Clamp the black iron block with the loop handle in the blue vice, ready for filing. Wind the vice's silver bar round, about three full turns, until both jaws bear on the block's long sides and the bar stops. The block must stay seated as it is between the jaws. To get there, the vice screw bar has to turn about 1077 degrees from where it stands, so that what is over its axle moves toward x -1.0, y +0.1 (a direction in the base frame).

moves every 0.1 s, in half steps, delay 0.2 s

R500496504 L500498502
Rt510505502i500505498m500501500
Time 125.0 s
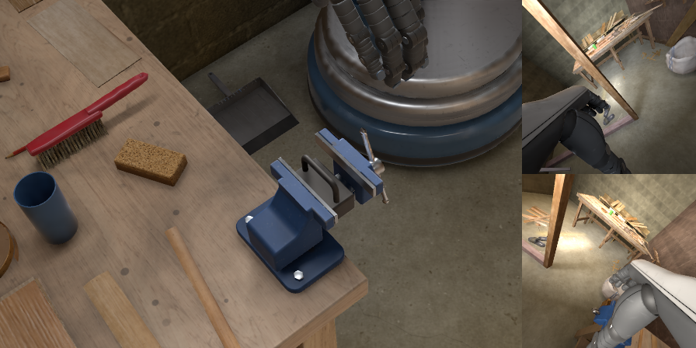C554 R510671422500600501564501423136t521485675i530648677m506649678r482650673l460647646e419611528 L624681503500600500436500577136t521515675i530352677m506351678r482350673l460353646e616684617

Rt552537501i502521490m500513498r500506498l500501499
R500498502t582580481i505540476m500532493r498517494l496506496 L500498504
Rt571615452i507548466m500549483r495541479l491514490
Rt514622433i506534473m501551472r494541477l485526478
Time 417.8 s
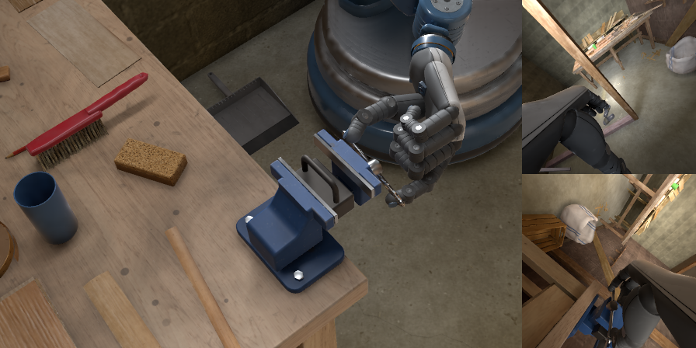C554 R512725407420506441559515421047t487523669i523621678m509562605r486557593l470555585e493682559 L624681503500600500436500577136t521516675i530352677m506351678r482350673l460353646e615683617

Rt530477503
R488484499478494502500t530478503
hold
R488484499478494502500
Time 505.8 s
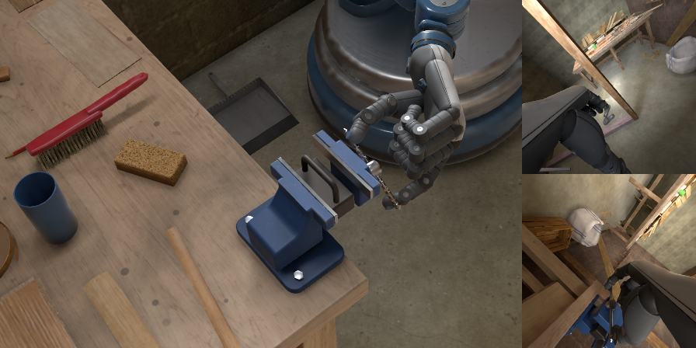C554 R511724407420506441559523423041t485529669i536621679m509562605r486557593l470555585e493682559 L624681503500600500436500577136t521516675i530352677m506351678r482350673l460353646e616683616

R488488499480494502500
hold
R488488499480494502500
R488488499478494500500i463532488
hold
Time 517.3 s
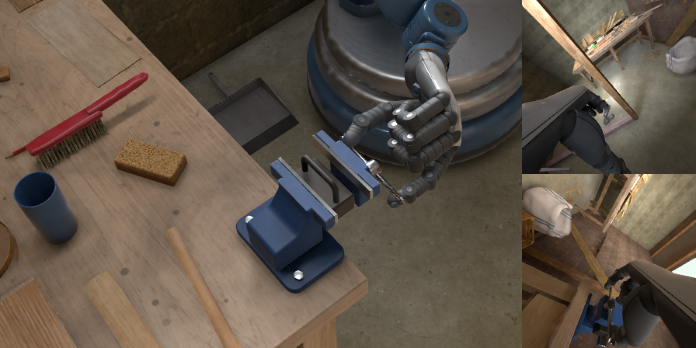C554 R512724406421503439561487421043t489527670i536620680m509562605r486557593l470555585e490681556 L624681503500600500436500577136t521516675i530352677m506351678r482350673l460353646e616683617

hold
R486492503475498495500
hold
R486492503475498495500
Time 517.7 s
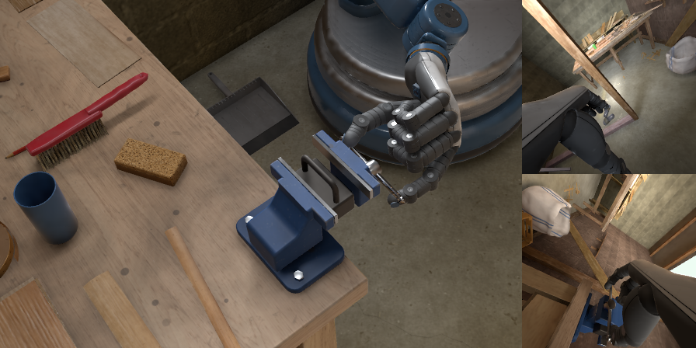C554 R512724406421503439560486421043t489527670i536621679m509562605r486557593l470555585e490681556 L624681503500600500436500577136t521516675i530352677m506351678r482350673l460353646e616683617

R486492503475498495500
R486492503475498495500i464522492
hold
R486492503475498495500
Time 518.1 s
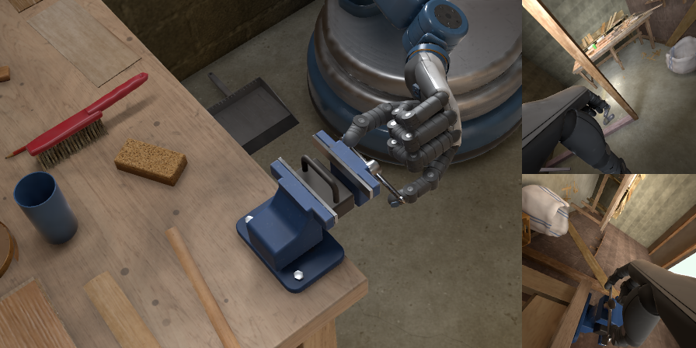C554 R512724406421503439560484421043t489527670i537621679m509562605r486557593l470555585e490681556 L624681503500600500436500577136t521516675i530352677m506351678r482350673l460353646e616683617

hold
R486492503475498495500
hold
R486492503475500495500
hold
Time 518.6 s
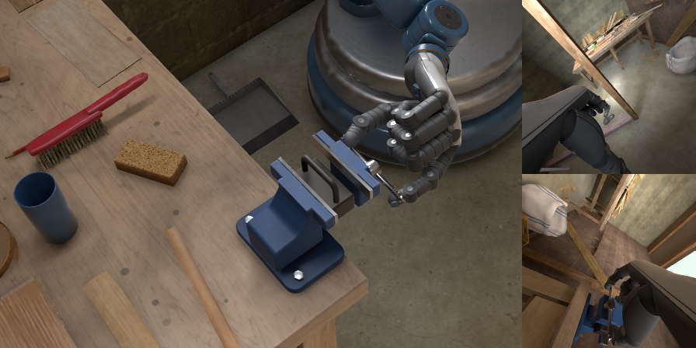C554 R512724406421504439560483422043t489527670i537621679m509562605r486557593l470555585e490681555 L624681503500600501436500577136t521516675i530352677m506351678r482350673l460353646e616683617

R486492503473498495500
hold
R486492501475500493500
hold
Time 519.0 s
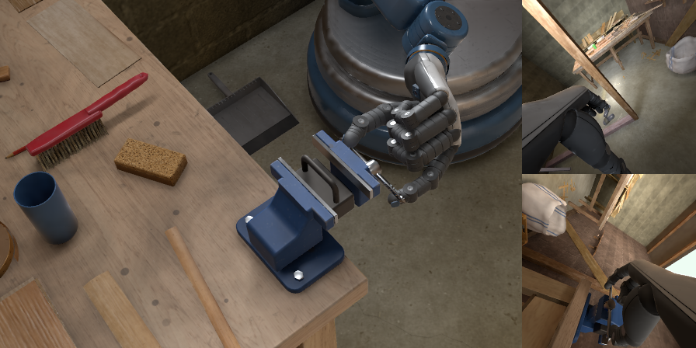C554 R512724406421503439560482422043t489527670i537621679m509562605r486557593l470555585e490681555 L624681503500600501436500577136t521516675i530352677m506351678r482350673l460353646e616683617

R486492503475498493500
hold
R486492501475500493500
hold
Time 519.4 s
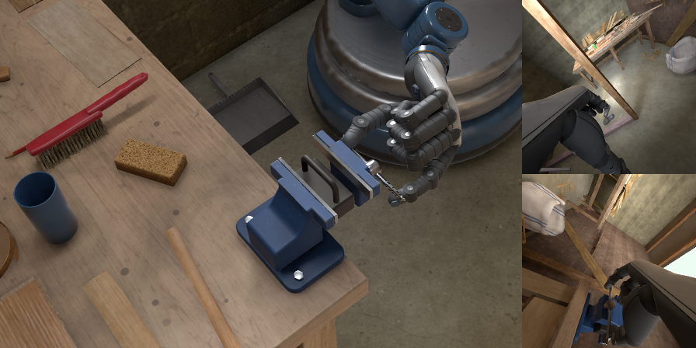C554 R512724406421503439560480422043t489527670i537621679m509562605r486557593l470555585e490681555 L624681503500600500436500577136t521516675i530352677m506351678r482350673l460353646e616683617

R486492503473498493500i464521492
hold
Rt528472502
hold
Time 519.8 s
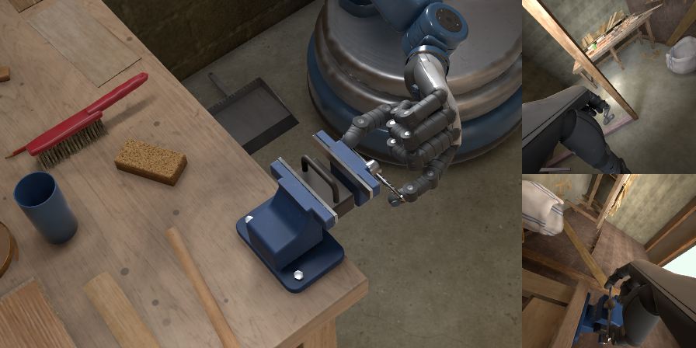C554 R512724406421503439560479422043t490527670i537621679m509562605r486557593l470555585e490681554 L624681503500600500436500577136t521516675i530352677m506351678r482350673l460353646e616683617

hold
hold
R486494501475500493500
Rt527473503
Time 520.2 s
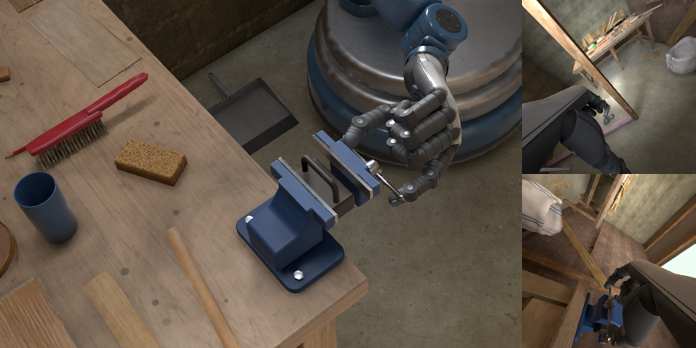C554 R512724406421502439559478423043t491527670i537621679m509562605r486557593l470555585e490681554 L624681503500600500436500577136t521516675i530352677m506351678r482350673l460353646e616683617

Ri464521493
R486494501475500491500
hold
R486494501i464520492
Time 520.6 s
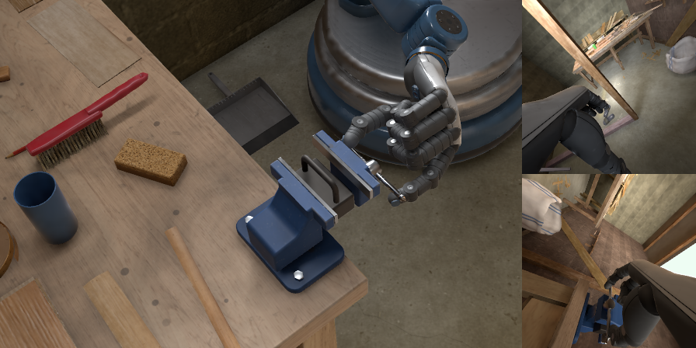C554 R512724406421502439560478423043t491527670i537621679m509562605r486557593l470555585e490681554 L624681503500600500436500577136t521516675i530352677m506351678r482350673l460353646e616683617

R486494501475500491500
R486494501475500489500
Rt526473502
R486494501475500491500
